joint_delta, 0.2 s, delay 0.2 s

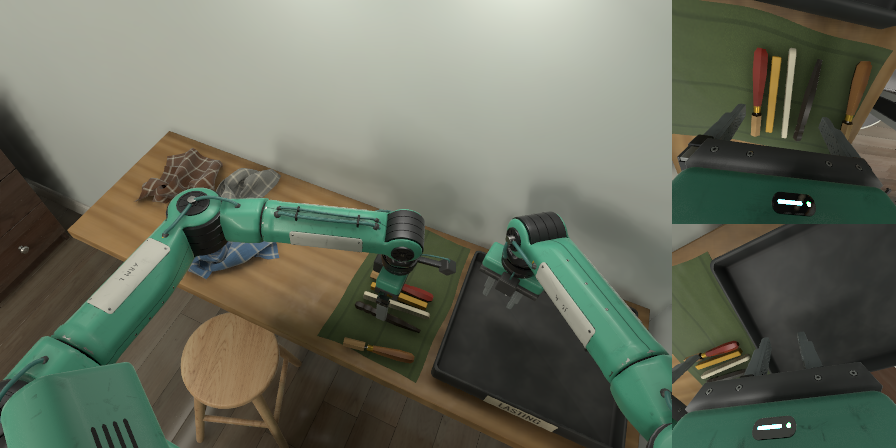R joints 112 41 -118 85 -73 79 -132, 667 -294 105, 0 0 -100, -16 -99 0, 40. L joints 87 4 -87 76 86 -92 -17, 606 -93 55, 0 0 -100, -100 0 0, 110. Torso joints 575. Base. Camera 133 -191 927, 53 26 -80, 44 -90 0

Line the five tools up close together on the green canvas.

L500496500491498501494500 B500500500
